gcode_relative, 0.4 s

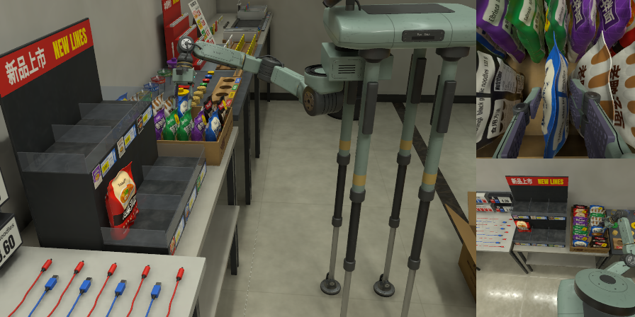R 757 -194 928, 6 50 -86, 99 -11 0, 42. Base. Camera 462 1527 1568, 4 -89 -46, -100 -3 -3

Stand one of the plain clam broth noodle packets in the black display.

G91 G1 X0.2 Y-0.1 Z69.5 A0.0 B0.0 C0.0 S38.6
